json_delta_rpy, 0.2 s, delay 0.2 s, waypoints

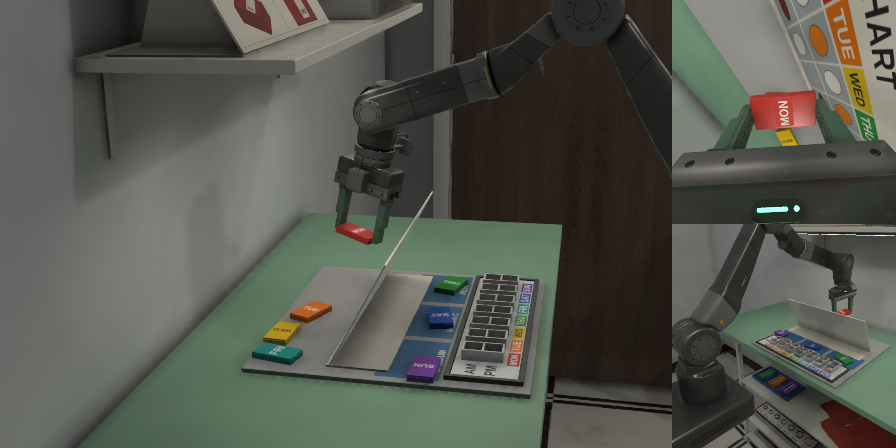R 706 -89 153, 20 1 -98, -90 38 -18, 69. Base. Camera 350 1448 645, 24 -93 -29, -97 -24 -3

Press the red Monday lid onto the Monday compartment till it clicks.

{"arm": {"position": {"x": -63.1, "y": 53.9, "z": 65.8}, "rotation": {"roll": -0.5, "pitch": -2.3, "yaw": 3.0}, "grip": 0.54}}
